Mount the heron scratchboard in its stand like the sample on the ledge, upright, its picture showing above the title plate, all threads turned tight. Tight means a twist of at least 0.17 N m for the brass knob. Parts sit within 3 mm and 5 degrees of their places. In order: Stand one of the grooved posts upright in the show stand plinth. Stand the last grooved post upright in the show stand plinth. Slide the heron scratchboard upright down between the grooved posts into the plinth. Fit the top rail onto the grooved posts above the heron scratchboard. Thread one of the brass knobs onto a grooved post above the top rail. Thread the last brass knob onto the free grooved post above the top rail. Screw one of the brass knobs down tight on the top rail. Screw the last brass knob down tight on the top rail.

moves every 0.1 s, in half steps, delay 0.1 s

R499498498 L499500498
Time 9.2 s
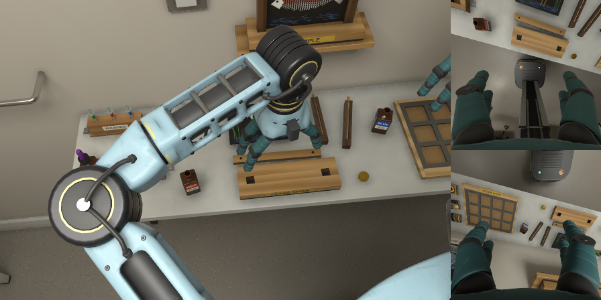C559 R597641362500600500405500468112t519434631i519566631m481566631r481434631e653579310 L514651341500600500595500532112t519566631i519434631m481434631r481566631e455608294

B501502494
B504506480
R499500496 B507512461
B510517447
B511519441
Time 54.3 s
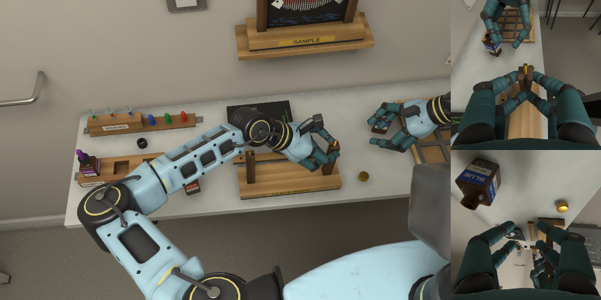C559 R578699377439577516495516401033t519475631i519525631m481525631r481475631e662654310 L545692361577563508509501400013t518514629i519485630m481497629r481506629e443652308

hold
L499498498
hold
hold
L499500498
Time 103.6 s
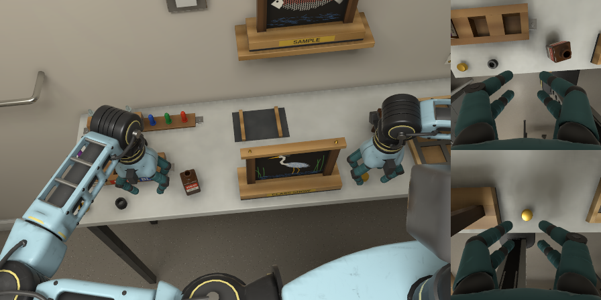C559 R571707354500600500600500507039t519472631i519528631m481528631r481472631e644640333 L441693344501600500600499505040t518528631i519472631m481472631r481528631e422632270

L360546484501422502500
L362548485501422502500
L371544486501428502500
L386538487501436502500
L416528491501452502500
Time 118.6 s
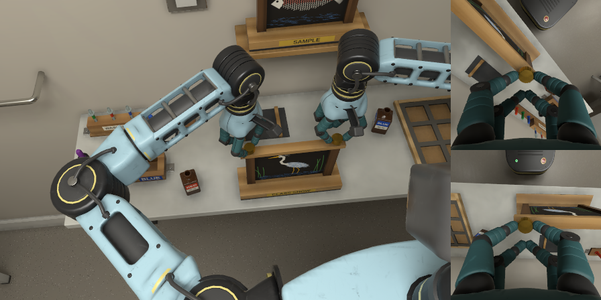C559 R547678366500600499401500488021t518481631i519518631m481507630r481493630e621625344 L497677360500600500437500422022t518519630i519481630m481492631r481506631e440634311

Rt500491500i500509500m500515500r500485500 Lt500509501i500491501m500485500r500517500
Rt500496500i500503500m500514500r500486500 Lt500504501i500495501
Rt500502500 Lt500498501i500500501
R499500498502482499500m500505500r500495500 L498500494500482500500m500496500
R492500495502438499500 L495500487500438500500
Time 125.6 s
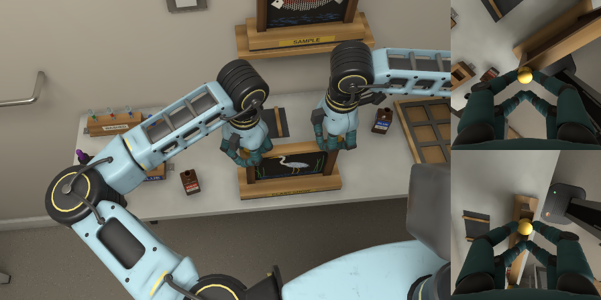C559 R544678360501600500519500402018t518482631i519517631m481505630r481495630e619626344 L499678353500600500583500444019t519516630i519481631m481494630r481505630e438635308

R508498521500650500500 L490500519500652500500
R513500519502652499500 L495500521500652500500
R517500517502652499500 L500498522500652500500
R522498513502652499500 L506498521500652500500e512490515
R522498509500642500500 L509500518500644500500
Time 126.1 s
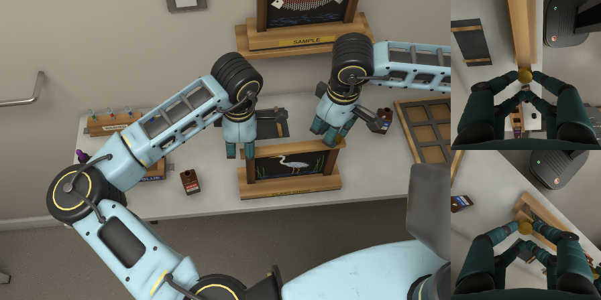C559 R545678364501600500422500438018t518482631i519517631m481505630r481495630e619625344 L496678357500600500488500401019t519516630i519481631m481494630r481505630e438635309

R517498504500602500500 L509500512500604500500
R509498501501556502500
L502498499500520500500
Rt500509497i500486495m500488494r500512494
Rt500505499i500491497m500493497r500507497
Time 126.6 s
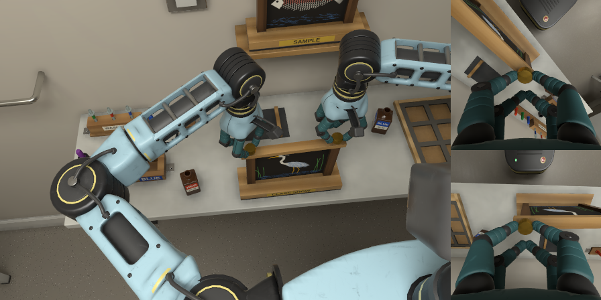C559 R548678366500600500401500489018t518482631i519517631m481505630r481495630e621625343 L498678359500600500437500423019t519516630i519481631m481494630r481505630e440634310

hold
Rt500503499i500495498m500496498r500504498 Lt500494498i500511497m500509496r500491496
Rt500501500i500499500m500499500r500501500 Lt500499500i500499500m500501500r500501500
Rt500498500i500502500m500502500r500498500 Lt500502500i500498500m500498500r500502500
R501500497t500496500i500504500m500504500r500496500 Lt500504500i500496500m500496500r500504500
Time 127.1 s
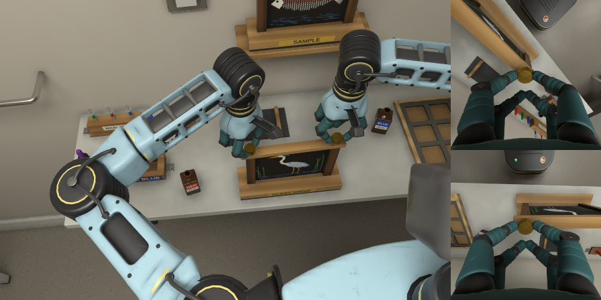C559 R548678366500600500401500489021t518481631i519518631m481507631r481493631e621625343 L497678359500600500437500423021t519516631i519480631m481494630r481507631e440634310

Rt500491500i500508500m500514500r500486500 Lt500510500i500492500m500485500r500514500
Rm500515500r500485500 L502500499i500492499m500485500r500515500
Rt500498500i500503500m500513500r500487500 Lt500504500i500496499r500513500
Rt500502500 Li500502499m500493500r500508500
R499498496500474500500m500504500r500496500 L500498494500474500500i500504500
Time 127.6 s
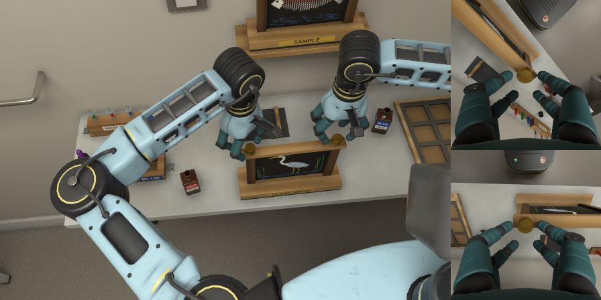C559 R548678366500600500401500489035t518473631i519525632m481521631r481479631e621625343 L498678359500600500437500423037t519525631i519472631m481479630r481521631e440634310

R491498493500428500500e490494502 L495498487500428500500t500499500
R483498489500384500500 L495498481500384500500
R482498485500360500500 L495498476500360500500
R482498481500352500500 L499498475501352502500
R487500477500350500500 L504498475501348502500
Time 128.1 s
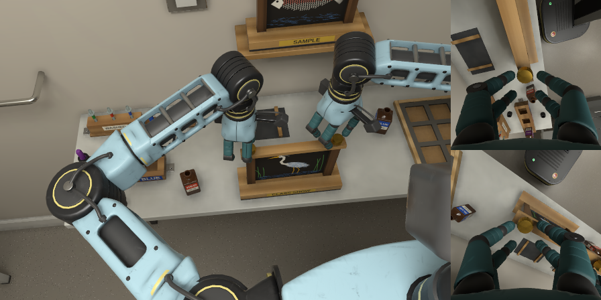C559 R545678364500600500426500432033t518476631i519525632m481524631r481476631e619625344 L497678357500600500495500400032t519524631i519476631m481477631r481524631e439634309

R493500475500348500500 L511498477501348502500
R497500475500348500500 L515498477500348500500
R504498475500348500500 L519498482500350500500
R508498476500350500500 L522500485500348500500e507500508
R513498478500350500500 L524500491500348500500e508498510
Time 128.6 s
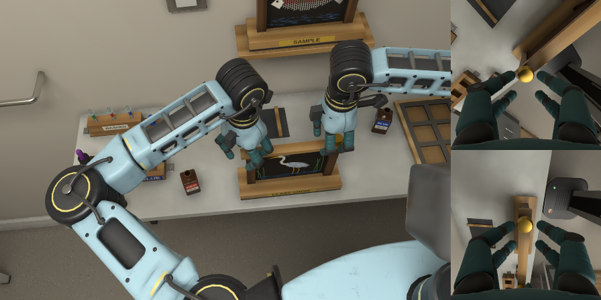C559 R544678359500600500526500403033t518476631i519525632m481524631r481476631e618626344 L499678353500600500586500449032t519524631i519476631m481477631r481524631e438635308

R516500479500350500500 L526498495501348502500
R519500482500350500500 L526498501501350502500
R523500487500350500500 L524498506501350502500
R525498493498348501500 L523500511502348499500
R525498499498348501500 L518500515502348499500
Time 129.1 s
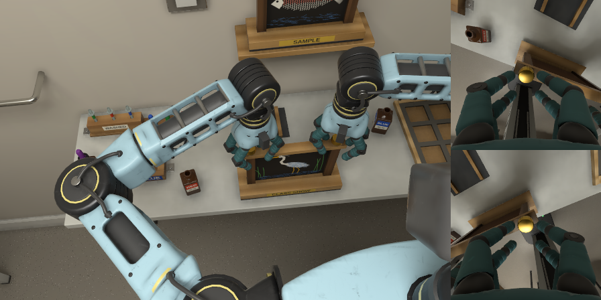C559 R547678356500600500598500478033t518476631i519525632m481524631r481476631e622626343 L504678353500600499585501553032t519524631i519476631m481477631r481524631e441635311

R525498504498348501500 L514500516502348499500
R522500507500350500500 L510498520500348500500
R521500511500350500500 L503498520500350500500
R516500515500350500500 L500498522500350500500
R511498519500348500500 L492500520501350502500e507498506
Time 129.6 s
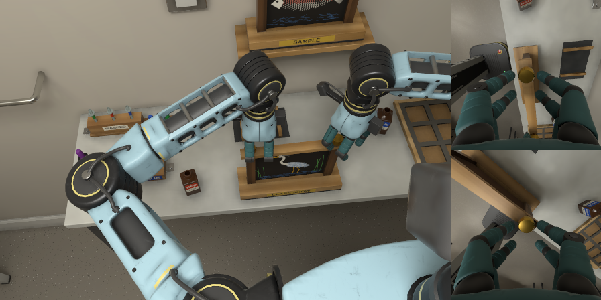C559 R552678358500600500565500576033t518476631i519525632m481524631r481476631e626628342 L506678357500600500492500600032t519524631i519476631m481477631r481524631e444636314

R508498521500348500500 L490500519501348502500e504494505
R501498521500348500500e496498501 L485500516501348502500
R497500520500350500500e490496502 L481498513500348500500
R492500520500350500500 L479498508500348500500
R487500518500350500500 L477500502500348500500
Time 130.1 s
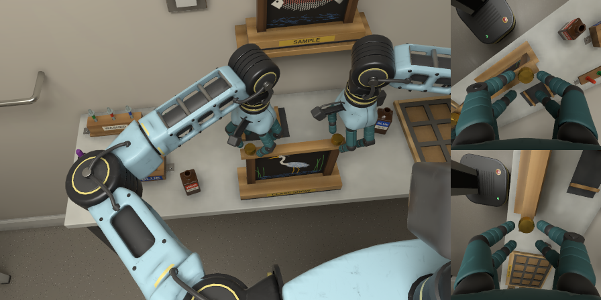C559 R553678362500600500462500593033t518476631i519525632m481524631r481476631e626628342 L503678361500600500408500539032t519524631i519476631m481477631r481524631e444635314

R488498513500374500500 L480498499500376500500
R492498507500420500500 L488498496500422500500
hold
L501498497501490502500
R501500497
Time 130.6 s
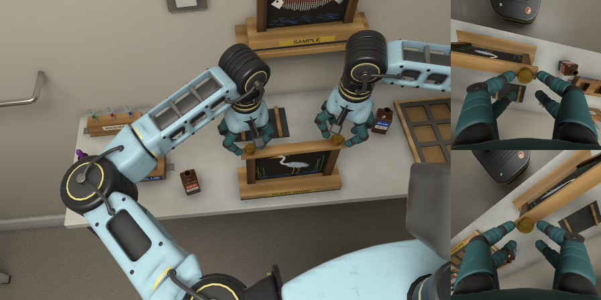C559 R551678365501600500413501549033t518476631i519525632m481524631r481476631e624628343 L500678361500600499404500473032t519524631i519476631m481477631r481524631e442636313

hold
hold
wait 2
R499498496
L501500497
hold
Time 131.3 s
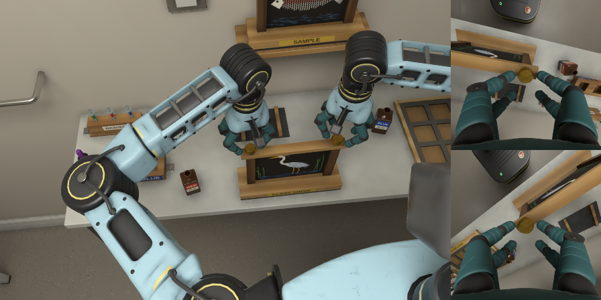C559 R550678365501600500413501549033t518476631i519525632m481524631r481476631e624628343 L500678361499600500404499473032t519524631i519476631m481477631r481524631e443636313

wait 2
R502500499501500502500t500505500i500494500m500495500r500505500 L499498496t500496500i500504500m500504500r500496500
L499498496501500497500
Rt500505500i500494500 Lt500496500i500504500r500496500
R502498499t500505500i500494500m500495500r500505500 Lt500496500i500504500m500504500r500496500
Rt500505500i500494500m500495500r500505500 Lt500496500i500504500r500496500
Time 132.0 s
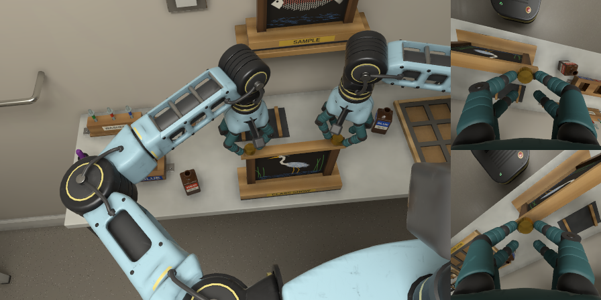C559 R550678365500600500413500549023t518480631i519520632m481520631r481480631e624628343 L500678361500600500404500473025t519521631i519479631m481480631r481521631e442636312

Rt501500500i500499499m500495500r500505500 Lt500496500i500505500m500504500r500496500
Rt500500499m500495500r500505500 Lt500501500i500499500r500496500
Rm500495500r500505500 Lm500504501r500496501
Rm500495500r500505500 Lr500496501
Rm500495500r500505500 Lm500504500r500495500
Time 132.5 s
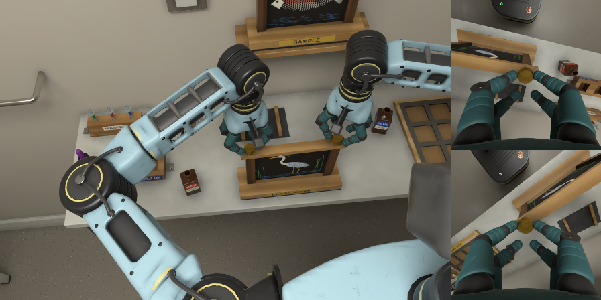C559 R550678365500600500413500549022t519481631i519519631m481513631r481487631e624628343 L500678361501600500404501473024t519519631i519480631m481484631r481515631e442636312

Ri500499500m500495500r500505500 Lm500505500r500494500
Rm500495500r500505500 Lm500505500r500494500
Rm500495500r500505500 Lm500505500r500495500
R503498497500508500500t500503499i500495498m500497498r500503498 L503498497500508500500m500505500r500494500
R508500493500548500500t500508498i500487496m500490495r500510495 L509498497500548500500m500505500
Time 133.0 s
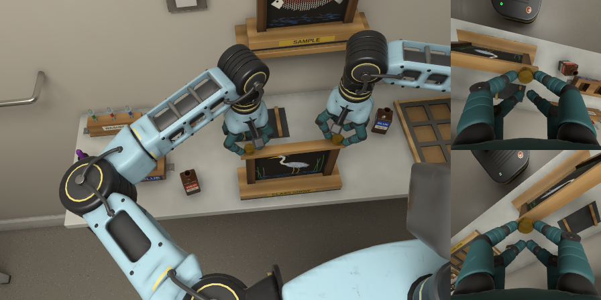C559 R550678365500600500413500549023t518481631i519520631m481507631r481493631e624628343 L500678361501600500404501473024t519520631i519479631m481490631r481508631e442636312

R512500487500594500500t500512495i500480492m500484490r500516490 L516498498500596500500t500497499i500506499m500505498r500495498
R514500480500630500500t500512495i500480492m500483490r500517490 L522500496501632502500t500491497i500514496m500512494r500488493
R513498478500646500500t500513495m500483491r500517491 L524500491503646501500t500496500i500505500m500503499r500498499
R508498476500650500500t500512496 L523500487502650499500t500498499i500505498m500507497r500493497
R504498475500652500500 L519498482502650499500t500493498i500512496m500513494r500486494
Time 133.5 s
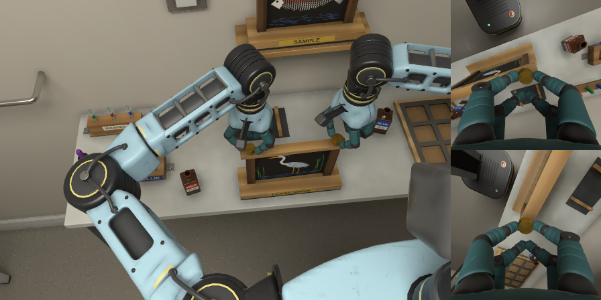C559 R552678363500600500458500591018t518483630i519517631m481505630r481495630e626628342 L503678361500600500406500535020t519518630i519482631m481494631r481505631e444636314

R497498474501652502500e504496499 L514500480500650500500t500488495i500519492m500520489r500479489
R493498475501652502500e500496500 L510500475500652500500
R487498477499650503500e494496502 L505498474500652500500r500480489
R484498480498650501500e484494504 L501498474500652500500
R481498484498650501500 L497498474502650499500e490496491
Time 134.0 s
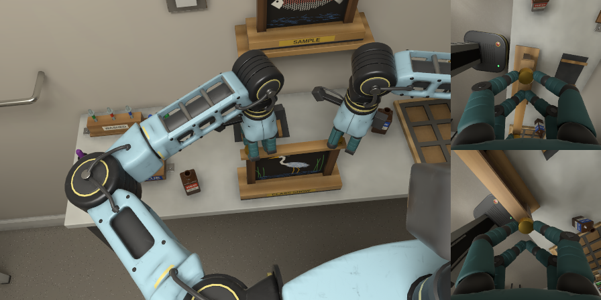C559 R552678358500600501561500579018t518483630i519518631m481505630r481495630e627628342 L506678357500600500488500599019t519517630i519482631m481494631r481504631e444636314

R479500489500652500500 L491500476502650499500
R476498494500652500500 L486498480502650499500
R477498500500652500500 L483500483500652500500
R479498506500652500500 L480500486500652500500
R480500510501652502500 L478500491501652502500
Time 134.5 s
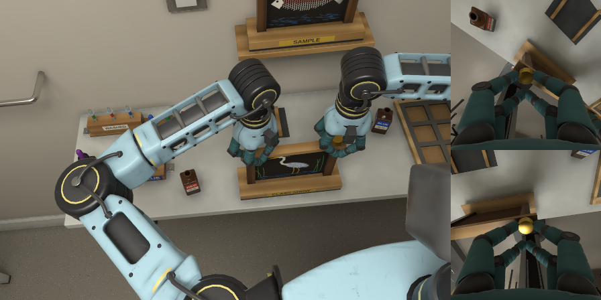C559 R547678356500600500598500482018t518483630i519517631m481505630r481495630e623626343 L504678353501600500582499557019t519517630i519482631m481494631r481504631e440635311

R484500514501652502500 L477500496500652500500
R487498516501650502500 L477500502500652500500
R492498520500650500500 L479500508500652500500
R497500520500650500500 L481500511502650499500e496492495
R502500523500652500500 L485500516502650499500
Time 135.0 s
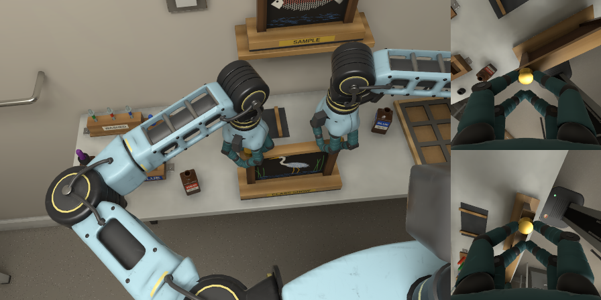C559 R544678359500600500530500405018t518483630i519517631m481505630r481495630e619626344 L499678352500600500588500453019t519517630i519483631m481494631r481504631e438635308

R508498521500652500500 L489498517502650499500
R513498519500652500500 L494500519501652502500
R517498517500650500500 L500500522501652502500
R520500514500650500500 L504500522501652502500
R522500509501642502500 L508500521500644500500
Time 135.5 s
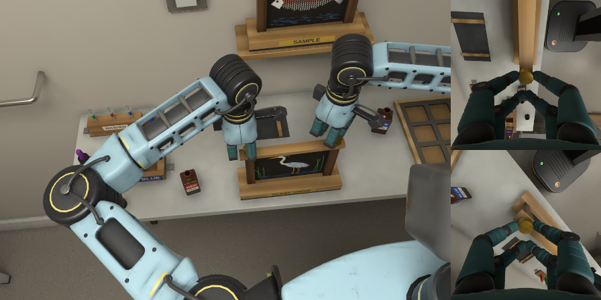C559 R545678364500600500429500429018t518483630i519517631m481505630r481495630e619625344 L496678356500600500500500400019t519517630i519483631m481494631r481504631e438635308

R516500503500602500500 L509498512500604500500
R511498500500556500500
hold
hold
hold
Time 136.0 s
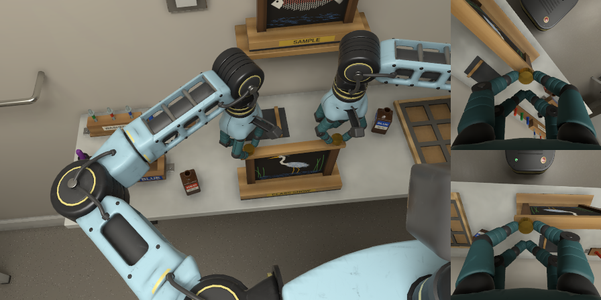C559 R548678366500600500401500488018t518483630i519517631m481505630r481495630e621625343 L497678359500600500438500422019t519517630i519482631m481494631r481504631e440635310

hold
Rt500506498i500490496m500491496r500509496 Lt500494498i500510497m500510495r500490495
Rt500499500i500499500m500499500r500499500 Lt500499500i500499500m500501500r500501500
Rt500498500i500502500m500502500r500498500 Lt500502500i500498500m500498500r500502500
Rt500496500i500504500m500504500r500496500 Lt500504500i500496500m500496500r500504500
Rt500492500i500508500m500514500r500487500 Lt500510500i500492500m500486500r500513500
Rt500492501i500508500m500515501r500485501 Li500492500m500484500r500517500
Rt500497501i500503500m500513501 Lt500504501i500495500m500487500
